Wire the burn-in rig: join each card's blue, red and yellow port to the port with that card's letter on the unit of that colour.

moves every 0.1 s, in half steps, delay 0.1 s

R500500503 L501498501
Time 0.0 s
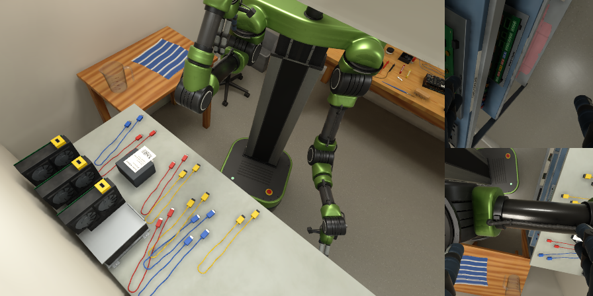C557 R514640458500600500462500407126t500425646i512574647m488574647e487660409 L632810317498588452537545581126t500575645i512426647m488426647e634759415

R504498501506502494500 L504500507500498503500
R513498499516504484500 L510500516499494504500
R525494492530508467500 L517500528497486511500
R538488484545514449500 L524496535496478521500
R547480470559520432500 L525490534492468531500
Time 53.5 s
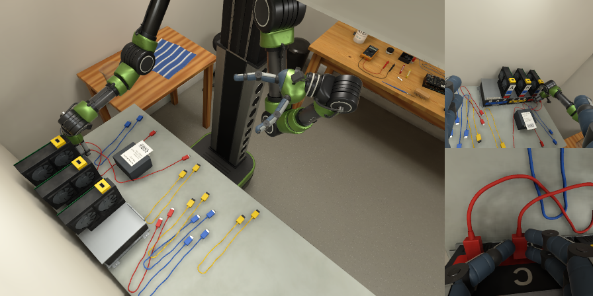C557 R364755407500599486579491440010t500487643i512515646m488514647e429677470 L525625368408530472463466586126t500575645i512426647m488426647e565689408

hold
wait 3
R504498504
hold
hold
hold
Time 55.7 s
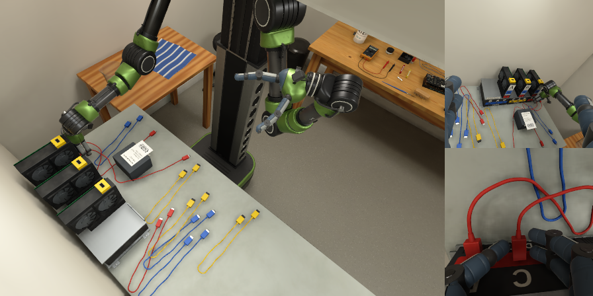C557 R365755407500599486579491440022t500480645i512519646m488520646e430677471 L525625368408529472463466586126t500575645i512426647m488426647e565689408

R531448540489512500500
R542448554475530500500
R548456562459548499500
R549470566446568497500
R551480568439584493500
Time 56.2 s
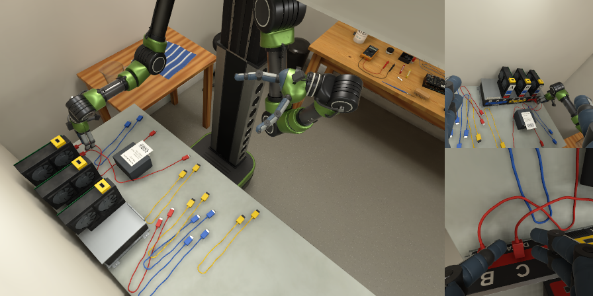C557 R371746414497596473569483430028t500477645i512522646m488522647e438686482 L526625368408529472463466586126t500575645i512426647m488426647e565689408

R551486568438594489500
R551488568439600482500
R551490568443602477500
R551490568448604473500
R552492569453606467500
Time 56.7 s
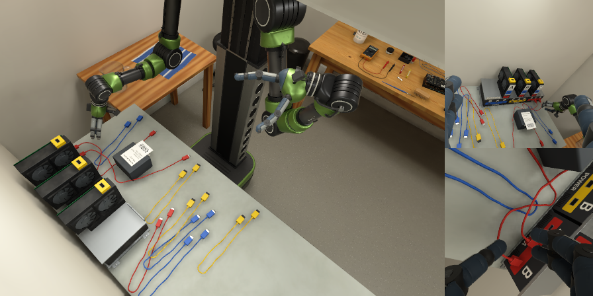C557 R381743427475579444510444417028t500477645i512522646m488522647e456696506 L525625368408529472463466586126t500575645i512426647m488426647e565689408

R554492571458608463500
R554494571465608459500
R552496569470608456500
R551500571477608452500
R549506569483608449500
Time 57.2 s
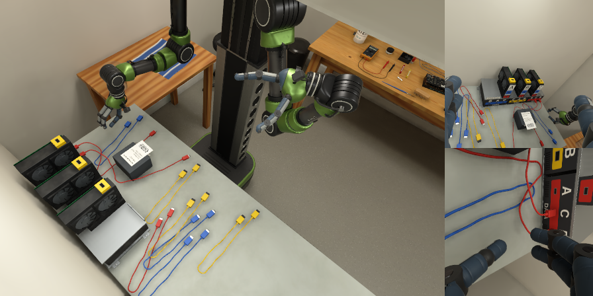C557 R390742440456575451444434450028t500477645i512522646m488522647e467697518 L525625368408529472463466586126t500575645i512426647m488426647e565689408

R547516566490606445500
R544526561497604441500
R537538554506600435500
R530548547513598431500
R524552538521592428500
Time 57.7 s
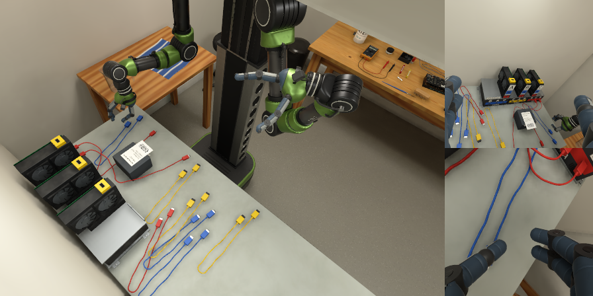C557 R398747450461589475409459499028t500477645i512522646m488522647e469697520 L526625368408529472463466586126t500575645i512426647m488426647e565689408

R518552533525584429500
R514544525524566442500
R511532520520548455500
R507518513513528473500
R504508507
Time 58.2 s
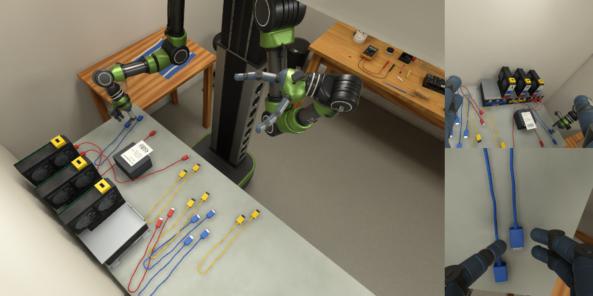C557 R401756456493600500409494540028t500477645i512522646m488522647e461697513 L525625368409529472463466586126t500575645i512426647m488426647e565689408

hold
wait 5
R499500501
hold
hold
hold
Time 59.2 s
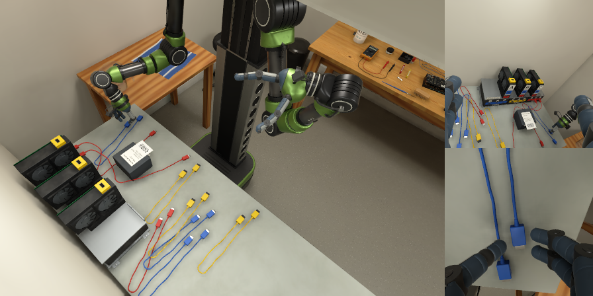C557 R402757456497600502410496544028t500477645i512522646m488522647e458697512 L525625368408529472463466586126t500575645i512426647m488426647e565689408

R499518501503500494500
R499534501506500492500
R499544501508498489500
R500542500507496490500
R500528500
R501516501
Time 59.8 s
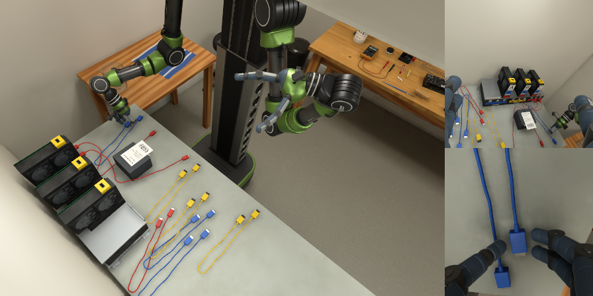C557 R401763456502600506409499543028t500477645i512522646m488522647e454696509 L525625368409529472463466586126t500575645i512426647m488426647e565689408

hold
Rt500504500i500497501m500496500
Ri500491501m500495500
Rt500504500i500495501
Rt500504500i500495500m500495500
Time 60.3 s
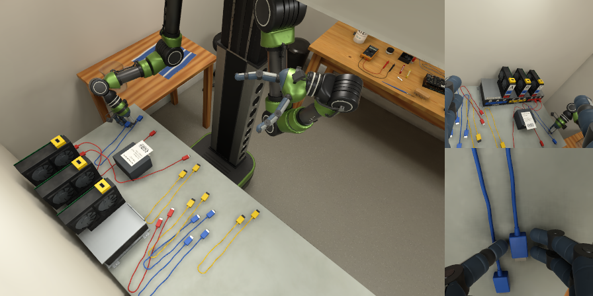C557 R401763456502600507409500542023t500479645i512520646m488519647e454696509 L526625368408529472463466586126t500575645i512426647m488426647e565689408

Rt500504500i500495500m500495500
Rt500499500i500498500m500499500
Rt500512495i500490497m500491496
Rt500525487i500481492m500481491
R503504503t500533480i500474487m500474486
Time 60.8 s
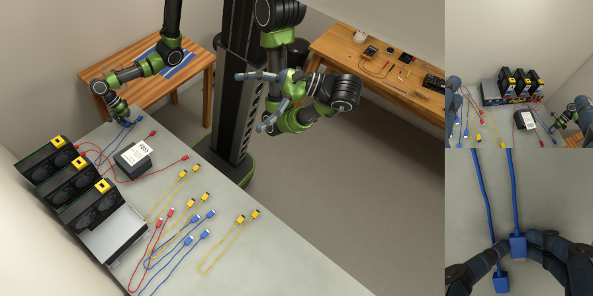C557 R401764456502600507409499542015t500484644i512516646m488515646e454696509 L525625368408529472463466586126t500575645i512426647m488426647e565689408

R503496503m500474487
R503488503499502501500t500530483i500474488m500473487
R503474503496504504500
R500462503493506507500
R500458503493508507500
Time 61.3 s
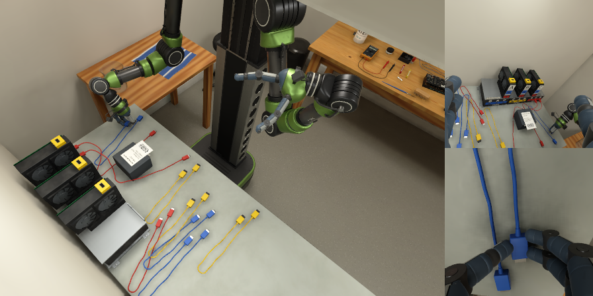C557 R401762456501600506410499543013t500485643i512516646m488515646e455697509 L525625368408529472463466586126t500575645i512426647m488426647e565689408

R501460504494508508500
R503470503
hold
R501492501
hold
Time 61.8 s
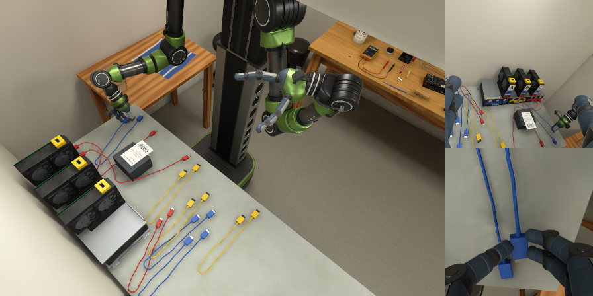C557 R402756456497600503412496547013t500485643i512516646m488515646e458697512 L525625368408529472463466586126t500575645i512426647m488426647e565689408

hold
hold
R499494499496492507500
R496490493492480517500
R493480484486460531500t500529484i500473487m500473486
R489472477482440544500
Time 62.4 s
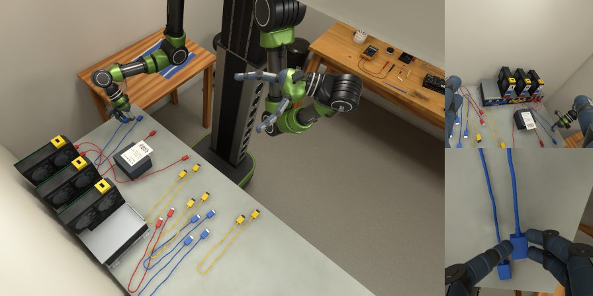C557 R401755455493600500409494542013t500485643i512516646m488515646e459697512 L525625368408529472463466586126t500575645i512426647m488426647e565689408

R486464472480424554500
R483460466479414558500
R479458462482406558500
R476460459489402557500
R473464453494400554500
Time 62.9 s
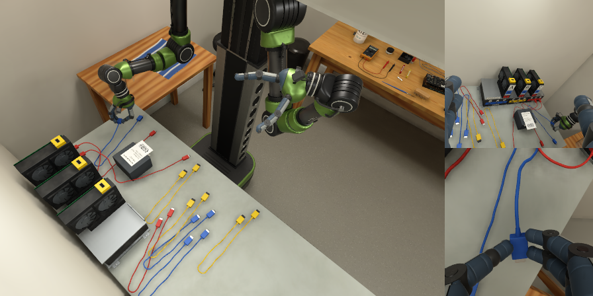C557 R397747448464589474409460491013t500485643i512516646m488515646e466697517 L526625368408529472463466586126t500575645i512426647m488426647e565689408

R470470450500398551500
R469474446507396547500
R467480445513394544500
R466484443518394538500
R463488441524394535500
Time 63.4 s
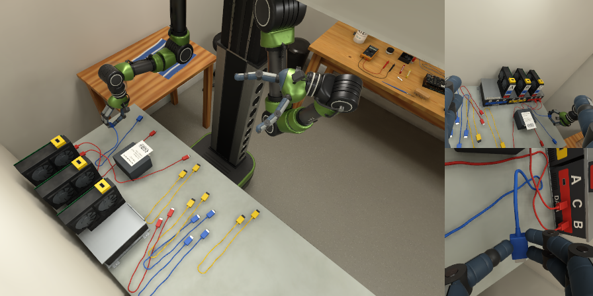C557 R391743438462579453444440443013t500485643i512516646m488515646e464697515 L525625368408529472463466586126t500575645i512426647m488426647e565689408

R463490441530394533500t500528485m500472486
R463490441535394530500
R463488441540396525500
R465486442544396521500
R465482442549398518500
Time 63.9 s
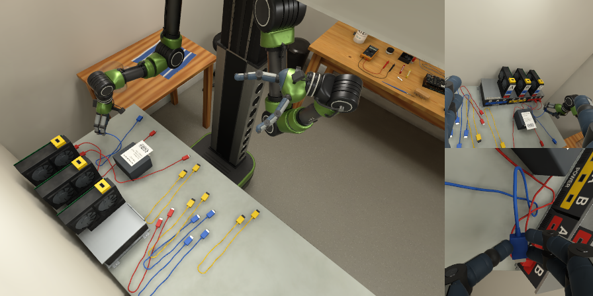C557 R384741426481584449507450414013t500485643i512515646m488515646e455696505 L525625368409529472463466586126t500575645i512426647m488426647e565689408

R467476445554400514500
R470470448555404513500
R475466452555412510500
R480470463547430507500
R486476475535450504500
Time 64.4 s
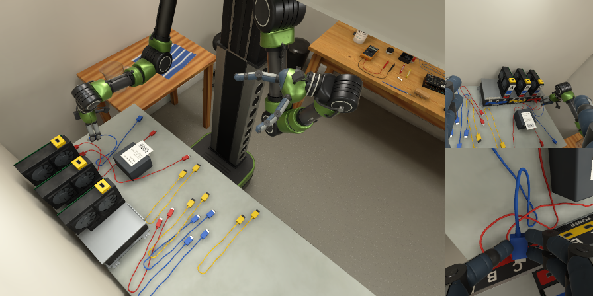C557 R379737416498597475564482425013t500485643i512515646m488515646e444690488 L525625368409529472463466586126t500575645i512426647m488426647e565689408

R493484487521470504500
hold
hold
hold
hold
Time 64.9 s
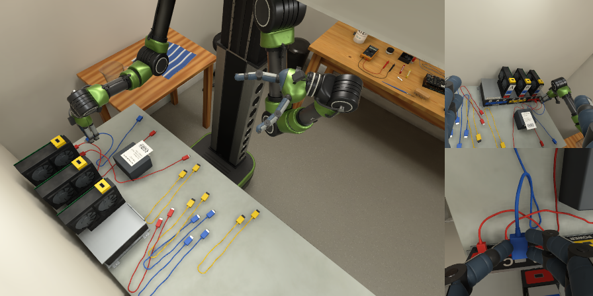C557 R378735414499599487576492436013t500485643i512515646m488515646e441686481 L526625368408529472463466586126t500575645i512426647m488426647e565689408

hold
Rt500528486m500472485 B500502500
B500509500
B500520500
B500532500
B500542501
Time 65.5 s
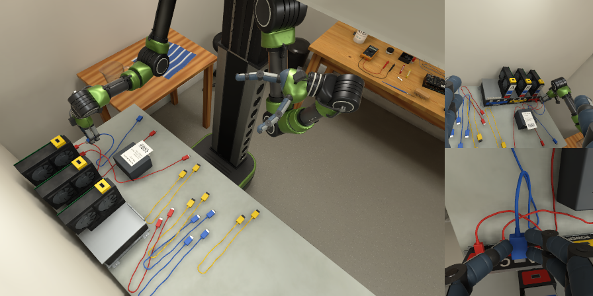C557 R379735412500599486576491436013t500484644i512515646m488515646e443686478 L527624367409530472463466587126t500575645i512426647m488426647e568689405

B499550501
B499555501
B499560501
B500562501
B500562501
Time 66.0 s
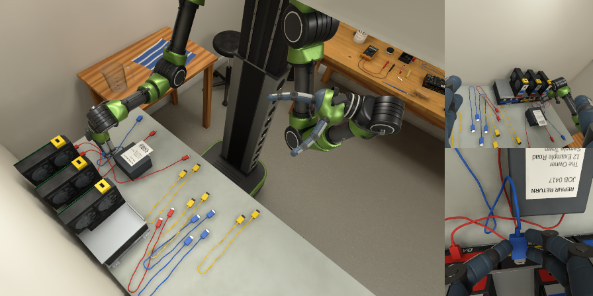C557 R400735394499599487577492436013t500484644i512515646m488515646e463686461 L548625349409529472463466586126t500575645i512426647m488426647e588689389

B500560501
B499557501
B499552501
B500544501
B500535501
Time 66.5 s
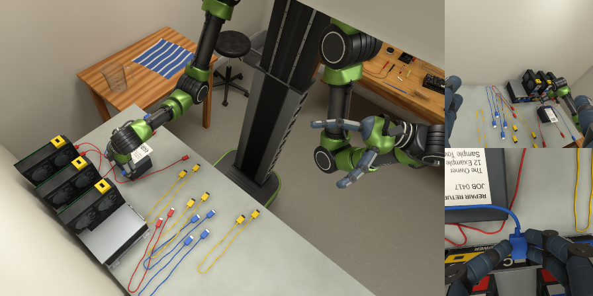C557 R423735374499599487577492436013t500484644i512515646m488515646e485686442 L571625329409529472463466586126t500575645i512426647m488426647e611689369

B500525500
B500515500
hold
hold
hold
